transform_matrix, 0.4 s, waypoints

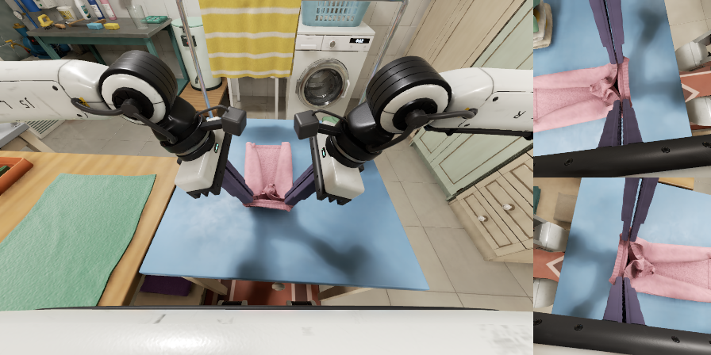R 351 -55 892, 7 36 -93, 100 -5 6, 2. L 356 46 894, 4 -36 -93, -100 4 -6, 4. Base. Head 0 52. Camera 145 0 1231, 61 0 -79, 0 -100 0
right matrix: 0.023 0.997 0.072 0.351 0.933 -0.047 0.356 -0.055 0.359 0.059 -0.932 0.892; gripper: 0.002
left matrix: -0.054 -0.998 0.042 0.356 -0.932 0.035 -0.360 0.046 0.358 -0.058 -0.932 0.894; gripper: 0.004
base: 0.000 0.000 0.000
head: 0.001 0.909

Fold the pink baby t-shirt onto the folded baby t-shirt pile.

right matrix: 0.030 0.998 0.052 0.388 0.934 -0.046 0.355 -0.054 0.357 0.038 -0.933 0.917; gripper: 0.000
left matrix: -0.051 -0.999 0.016 0.394 -0.932 0.042 -0.360 0.046 0.359 -0.033 -0.933 0.918; gripper: 0.006
